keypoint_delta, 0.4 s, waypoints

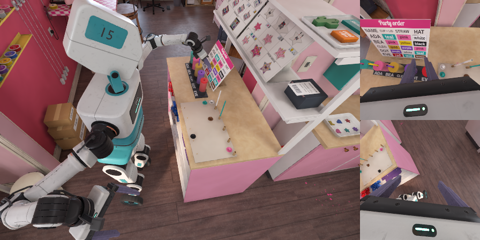R -157 687 121, 44 89 15, -41 34 -85, 128. L 229 763 1075, 53 82 22, 39 0 -92, 30. Base. Camera 1878, 3 80 60, 100 -4 0

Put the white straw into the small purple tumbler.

R500500500 L559511361498501511491501508 B500500500
